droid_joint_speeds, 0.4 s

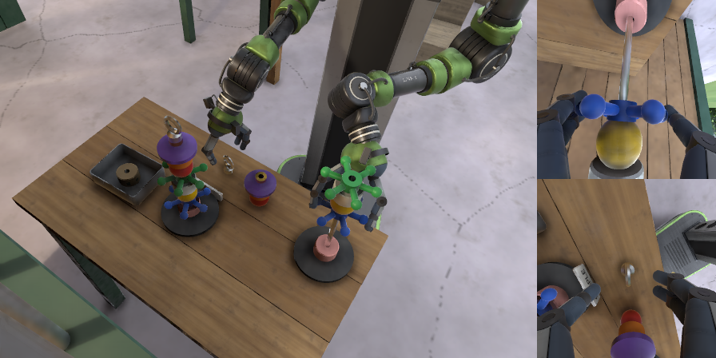R joints 11 -28 114 -17 -49 -153, 334 -293 84, 0 0 -100, -86 51 0, 71, tips 0 -45 145, 12 44 147, -12 44 147. L joints -47 -6 102 -63 -88 -32, 503 16 209, 81 -12 -58, 14 99 0, 100, tips 0 58 146, 12 -61 147, -12 -58 147. Torso joints 756. Base. Camera 945 -41 880, -57 -13 -81, -29 96 5

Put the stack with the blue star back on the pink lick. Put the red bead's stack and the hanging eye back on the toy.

[0.00, 0.00, 0.00, 0.00, 0.00, 0.00, 0.43, 0.000, 0.000, 0.000, 0.000, 0.000, 0.000, 0.000, 0.000, 0.000, 0.00, 0.11, -0.76, -0.07, 0.28, 0.59, 0.32, 0.000, 0.000, 0.000, 0.000, 0.000, 0.000, 0.000, 0.000, 0.000, 0.000, 0.000, 0.000, 0.000]
